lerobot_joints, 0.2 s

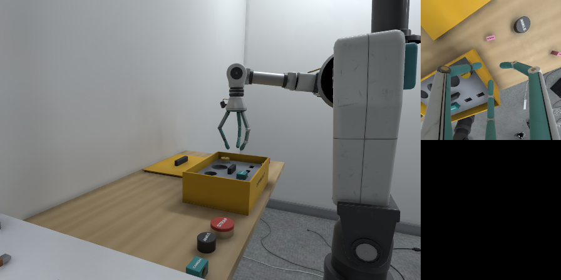R joints 105 86 -95 104 -86 96 -17, 424 -440 120, -4 2 -100, -82 -57 2, 50, tips 0 -32 199, 27 16 200, -27 15 199. Torso joints 286. Base. Camera 79 539 343, 42 -89 -19, -90 -43 2
{"j1.pos": 105.4, "j2.pos": 85.7, "j3.pos": -95.1, "j4.pos": 103.9, "j5.pos": -86.5, "j6.pos": 96.4, "j7.pos": -16.7, "grip.pos": 29, "thumb_x.pos": 0.0, "thumb_y.pos": -31.8, "thumb_z.pos": 199.5, "index_x.pos": 27.1, "index_y.pos": 15.8, "index_z.pos": 199.7, "middle_x.pos": -27.0, "middle_y.pos": 15.4, "middle_z.pos": 199.5, "t1.pos": 286.2, "forward.pos": 0.0, "left.pos": 0.0, "turn_left.pos": 0.0}

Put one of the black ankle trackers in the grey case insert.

{"j1.pos": 102.7, "j2.pos": 85.3, "j3.pos": -95.1, "j4.pos": 92.9, "j5.pos": -89.5, "j6.pos": 92.9, "j7.pos": -27.5, "grip.pos": 28, "thumb_x.pos": 0.0, "thumb_y.pos": -31.8, "thumb_z.pos": 199.4, "index_x.pos": 26.8, "index_y.pos": 15.5, "index_z.pos": 199.8, "middle_x.pos": -27.1, "middle_y.pos": 15.4, "middle_z.pos": 199.4, "t1.pos": 286.2, "forward.pos": -0.1, "left.pos": 0.1, "turn_left.pos": 0.0}
